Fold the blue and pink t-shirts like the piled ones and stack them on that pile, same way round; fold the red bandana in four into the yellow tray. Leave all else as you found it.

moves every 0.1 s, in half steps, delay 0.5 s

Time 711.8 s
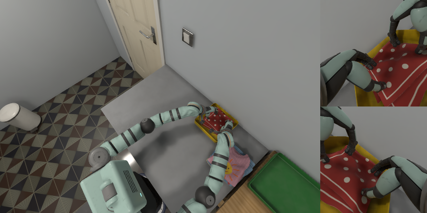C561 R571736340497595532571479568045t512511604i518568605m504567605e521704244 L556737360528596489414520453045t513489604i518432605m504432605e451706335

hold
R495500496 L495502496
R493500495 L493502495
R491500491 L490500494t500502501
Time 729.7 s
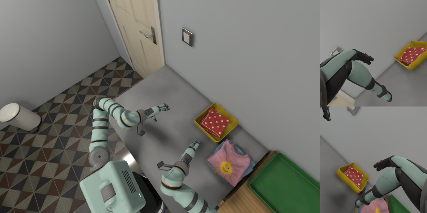C561 R510683294523589539562456565081t513490603i518589604m503589605e533673207 L476683343540590519426544450081t513510603i518411604m503411606e387683365

hold
hold
hold
hold
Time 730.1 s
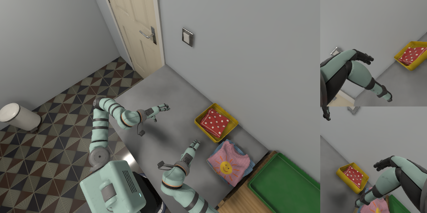C561 R510683294523589539562456565081t513490603i518589604m503589605e533672207 L476683343540590519426544449081t513510603i518411604m503411606e387683365

hold
hold
hold
hold
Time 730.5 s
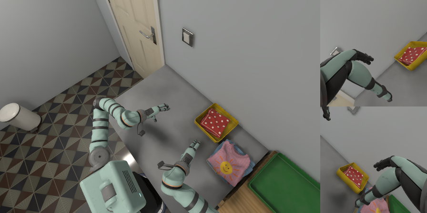C561 R510683294523589539562456565081t513490603i518589604m503589605e533673207 L476683343540590519426544449081t513510603i518411604m503411606e387683365

hold
hold
hold
hold
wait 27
done
